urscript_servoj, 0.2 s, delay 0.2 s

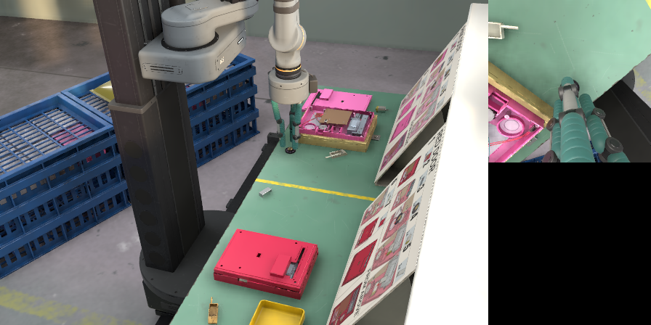R joints -53 95 44 136 -37 0 -3, 346 -48 782, -1 0 -100, -3 -100 0, 24. Torso joints 752. Base. Camera 783 -1323 1650, -34 75 -57, 93 36 -7
servoj([-0.9266, 1.6583, 0.7756, 2.3676, -0.6510, 0.0073, -0.0500])
rq_move(207)
set_torso([0.752])
set_base([0.000, 0.000, 0.0000])

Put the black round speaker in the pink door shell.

servoj([-0.9789, 1.7081, 0.8203, 2.3222, -0.6519, 0.0082, -0.0503])
